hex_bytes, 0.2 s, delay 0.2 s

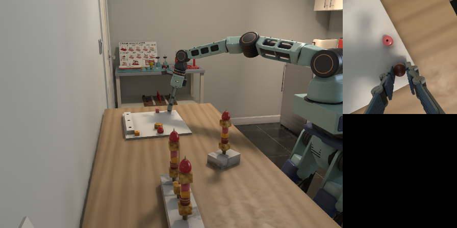R -11 454 1549, -26 97 1, 4 0 100, 25. Base. Camera 504, 0 31 95, 100 1 0

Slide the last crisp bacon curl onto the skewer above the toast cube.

82D6256CB8008047F4D45800800800
